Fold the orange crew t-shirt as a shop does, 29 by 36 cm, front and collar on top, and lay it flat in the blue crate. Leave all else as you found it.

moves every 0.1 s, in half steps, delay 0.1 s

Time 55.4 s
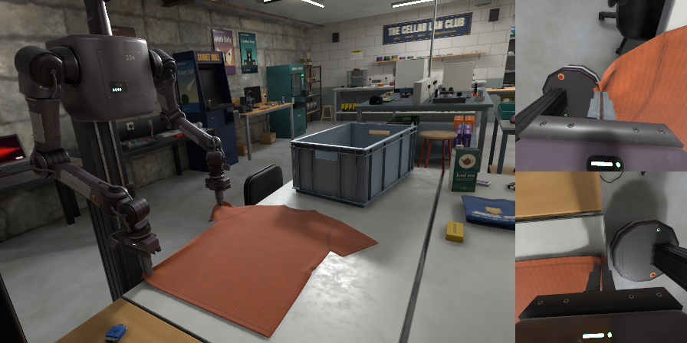C517 R401643458500600500416500554004e324554492 L445639578500600500584500445003e390539627

R499490498 L504470495
R499490498 L507468496
R501490497 L510468494500498500500
R502490499 L512468493
R503490498 L514466489
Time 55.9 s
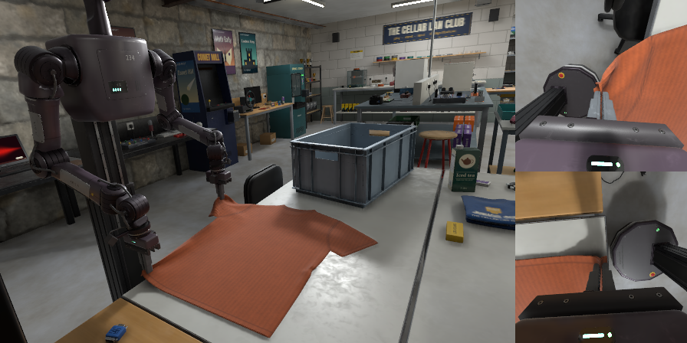C517 R401640457500600500416500554004e324554492 L447630576500600500584500446003e388541625

R502488496501498502500 L516466488
R502488496503498505500 L521464485
R504490495503500505500 L519468486e509528457
R502492496503502505500 L517478490
R501494497 L511486491
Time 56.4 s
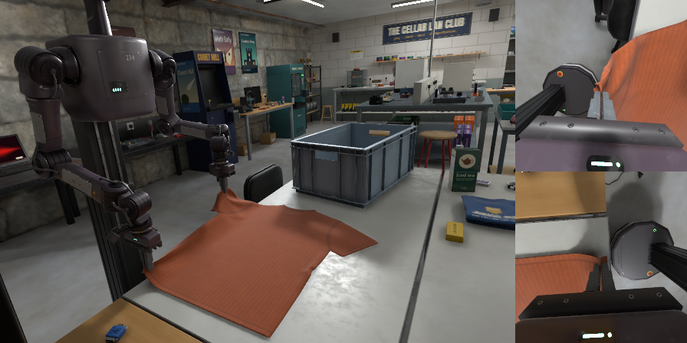C517 R403637456497600502416496554004e326554492 L453622573500600500584500446003e389546617

R501496497502500503500 L509486492
R501496497 L513486490
R503496498502500503500 L522484482498500497500e561488535
R503496498502500503500 L516484488499500498500e610450595
R507492496503500505500 L518482491501500502500e625444578
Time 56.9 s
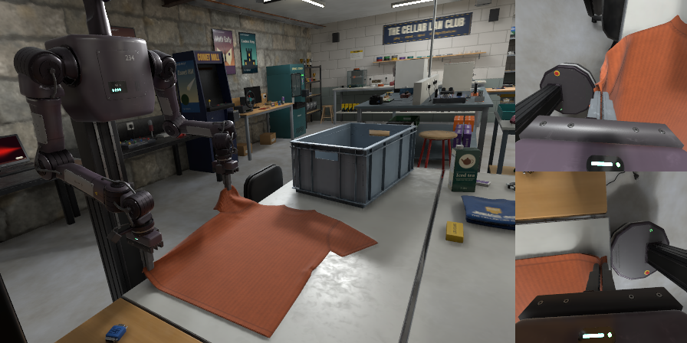C517 R404636456494600504416493554004e329555491 L458618569502600499584498446003e397548615

R514488492505500509500 L534470479500500504500e632448539
R516486488507500512500 L547464466e635448513
R518488484507500512500 L557466463e623448497
R517492485507500512500 L557472463e599460482
R515494486508500509500 L555478467e577472472
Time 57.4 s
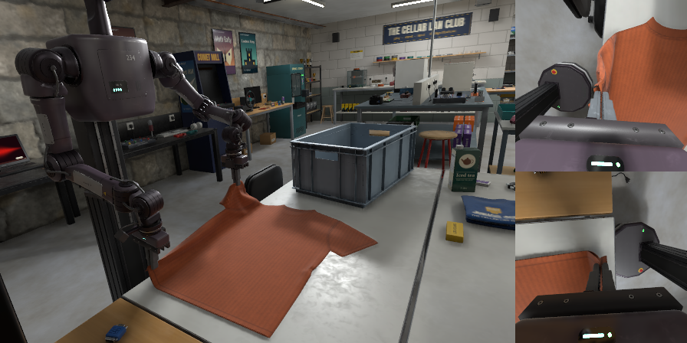C517 R408634453485598509417482553004e337556488 L470610562500600500584500446003e431534626

R514494489509500511500 L553490468e563482461
R514496492508500514500 L552500466501500502500e557488451
R514500489509500515500 L551508461503500505500e554492443
R515504486509500515500 L554514462e551490438
R515504486509500515500 L552520463504500502500e541496437
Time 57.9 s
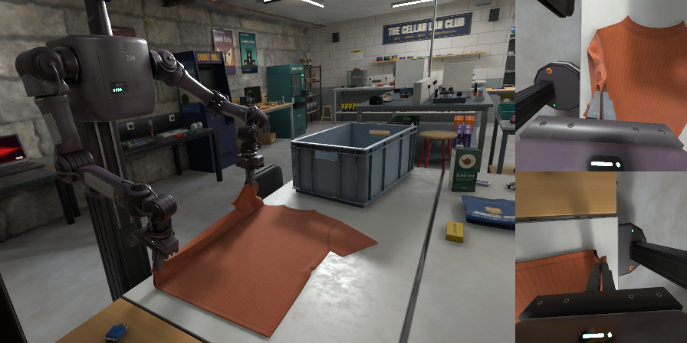C517 R413633450472595517420467551004e350556483 L485610552497600501584504447003e449528615

R513502490509500515500 L550522467502500503500
R511502491509500515500 L544524468502502503500
R511502491508500514500 L541526470504502502500
R510504494509500511500 L535526476504500502500
R509504495508500509500 L530526479502500503500
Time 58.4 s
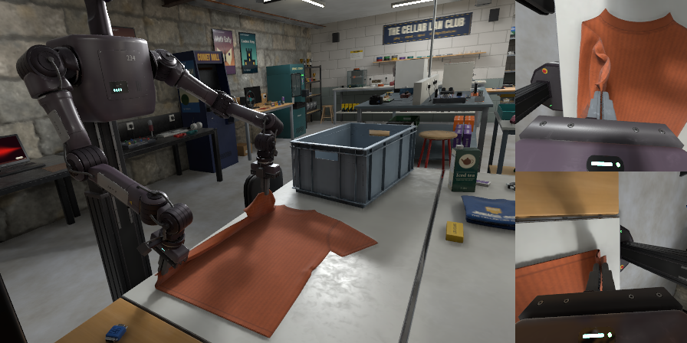C517 R417634447460588525426452547004e364553474 L499618544493600504584508446003e458528597

R506504494505500509500 L526530482502500503500
R504504495505500509500 L523532484502500503500
R504506495504500507500 L518532487502500503500
R504506495503500505500 L516534488504500502500
R502506496503500505500 L514532489504500502500
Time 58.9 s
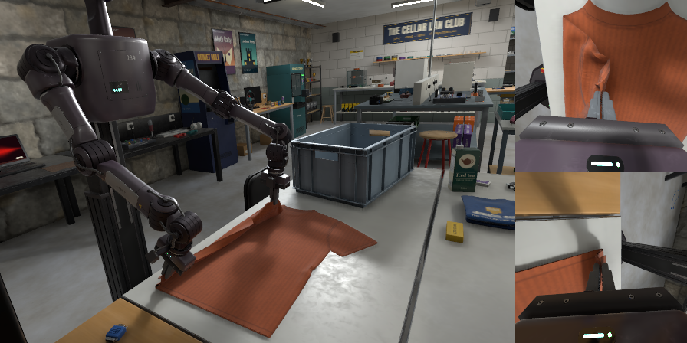C517 R420636446453583530430444545004e374548468 L506627539489599506584513447003e461527580

R501504497503500505500 L520526490e498474401
R501504497503500505500 L510526494e493480427
R499504498502500503500 L490532499502500503500e490500469
R498500501502500503500 L498526501504500502500e488516496
Re545454475 L498522501
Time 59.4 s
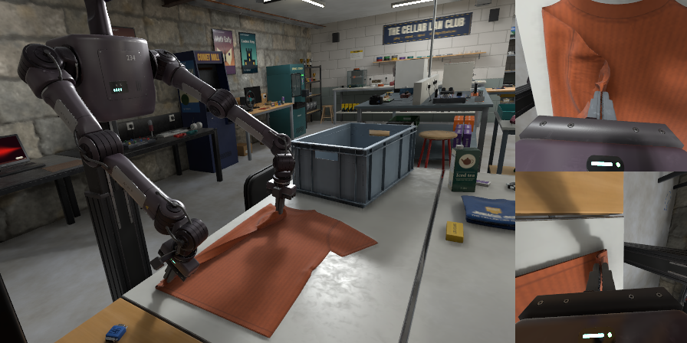C517 R421639444449580532433440543004e384540462 L510636536487599508583516447003e460523560

R495492503e530464484 L498516504501500502500
Re515482493
L493496504
L495494503502500499500
hold
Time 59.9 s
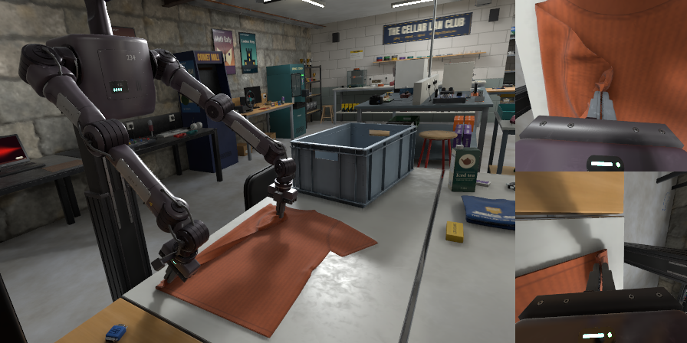C517 R421639444449580532433439543004e391532458 L511640536485598509583517447003e458527561

hold
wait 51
R492494502500500500510 L492494502500500500510
hold
hold
hold
